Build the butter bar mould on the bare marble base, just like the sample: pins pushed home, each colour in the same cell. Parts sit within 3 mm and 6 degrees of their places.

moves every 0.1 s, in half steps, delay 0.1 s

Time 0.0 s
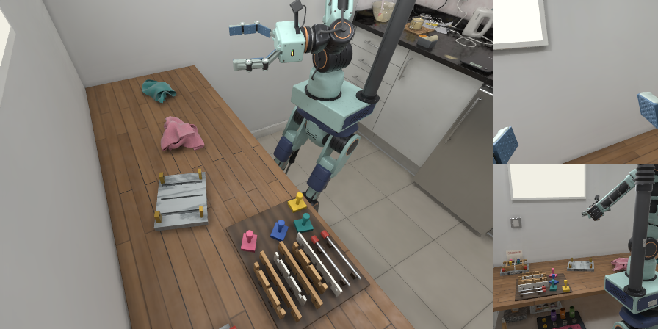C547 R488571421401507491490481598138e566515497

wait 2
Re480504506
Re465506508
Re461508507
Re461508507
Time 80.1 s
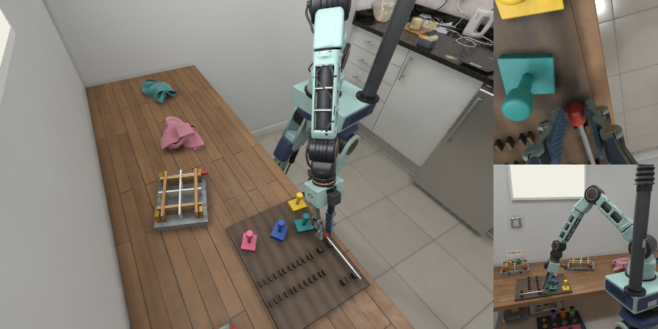C547 R560683352516594470588500547028e547546424

hold
R500500500
R500500500500500500473
hold
hold
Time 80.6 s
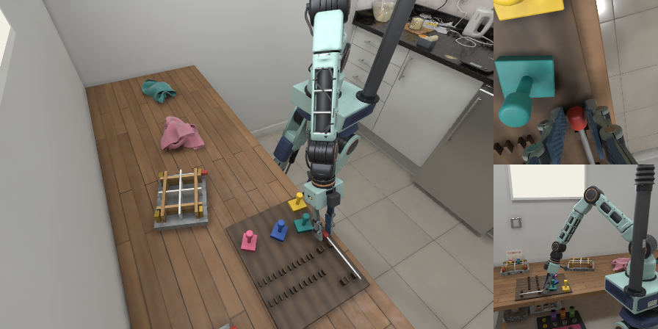C547 R560683352516594470588500547022e547546423

hold
hold
hold
hold
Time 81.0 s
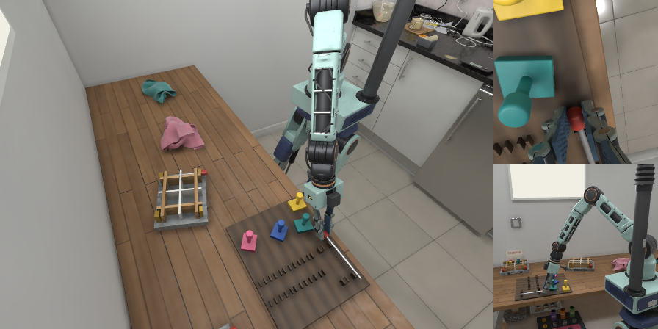C547 R560683352516594470588500547018e547546423

hold
R500480500
R498456500500502500500
R495430503502508500500
R488414507504514499500
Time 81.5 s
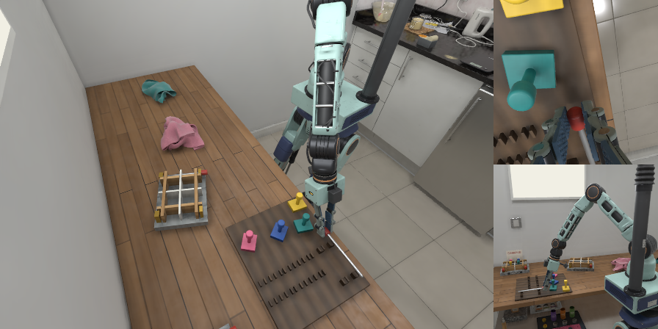C547 R559675352515594470590500544018e550540428

R478418513507526498500
R467436517511538498500
R463458518513544499500
R462476520510546500500
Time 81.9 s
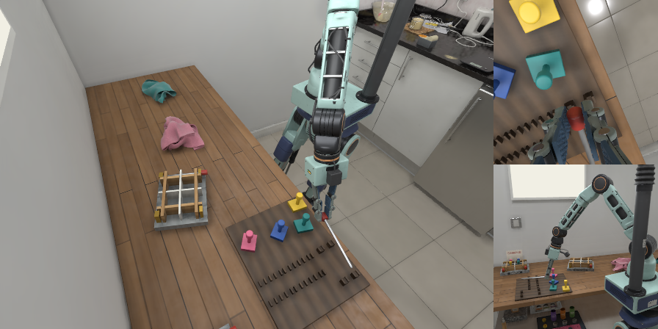C547 R553660355509596473598496519018e558531436

R460488519510546502500
R460494519508546502500
R460498519508548502500
R462500522506546501500
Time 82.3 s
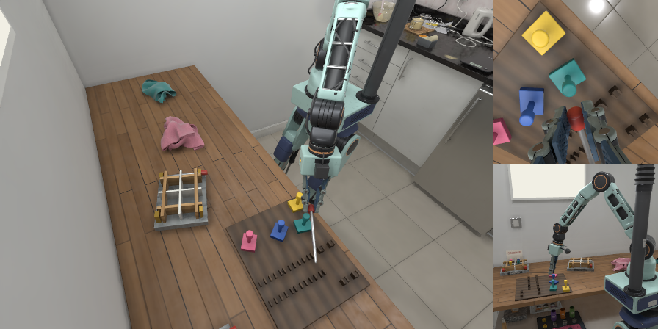C547 R544658360499597478599497483018e565530436

R462500520505546503500
R460500519503546505500e535502490
R460500519503546505500e535502490
R462500522501548504500e529504490
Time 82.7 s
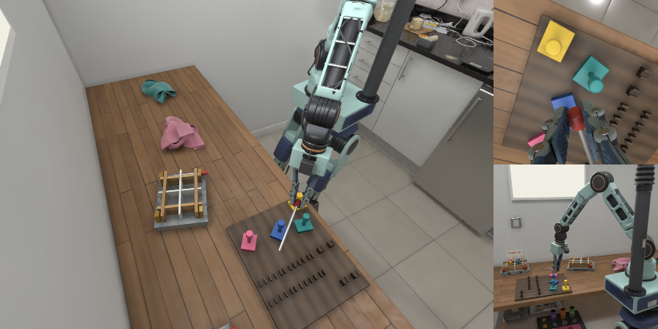C547 R536658364490598482586500449018e571530434

R460500519501546506500e527506490
R460500519500546508500e526506488
R462500520498546508500e528508488
R462502520496546507500
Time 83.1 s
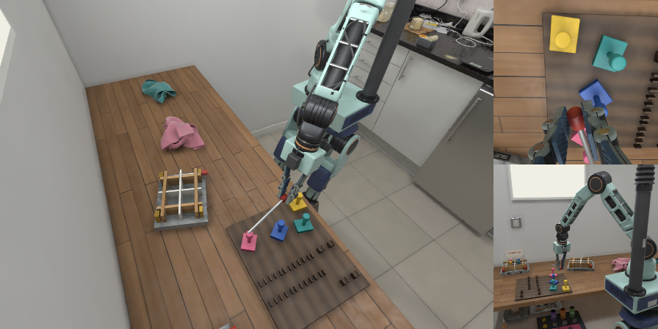C547 R527658369480597487563503422018e576531432

R460504519496546507500
R458508519496546509500
R455526518494546509500
R453546517492542508500
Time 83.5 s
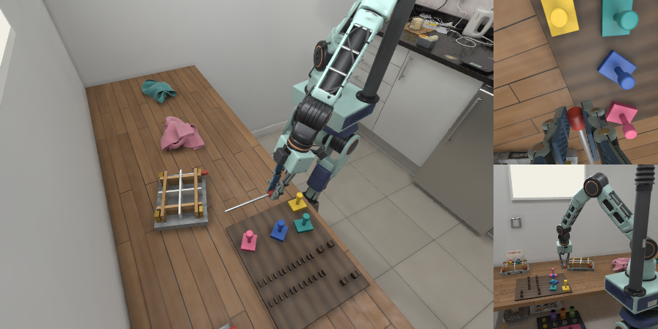C547 R518661373471595492531502405018e581535427

R454566512494532507500
R462572505497518505500
R477558501497508503500
R487538501
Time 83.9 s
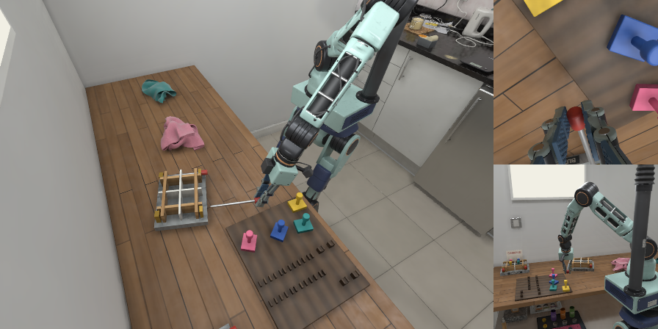C547 R509675375466594495515500401018e579545417

R496518501
hold
hold
hold
R488500497
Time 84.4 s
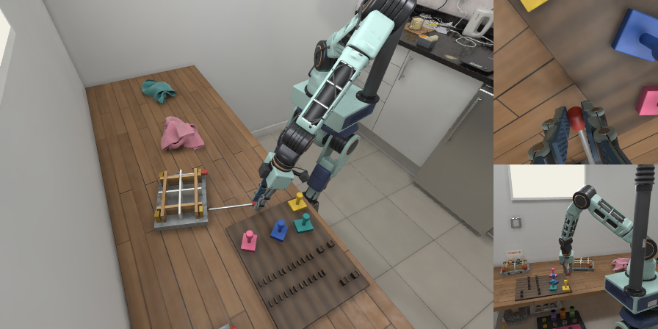C547 R509678375466594494515500401018e578546416

R475500494
R470500495500502500500
R470500495
R466500494
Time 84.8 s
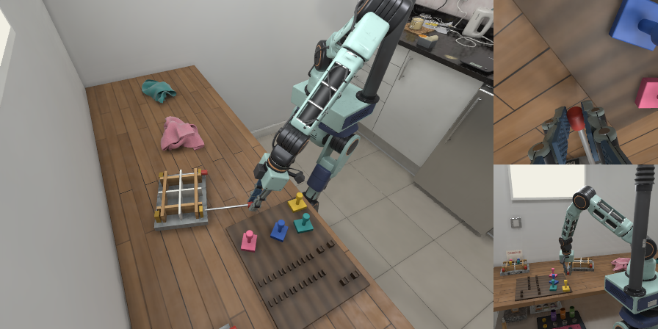C547 R504678374466594495514500401018e574548415

R460500495
R454500493
R446500493
R442500492
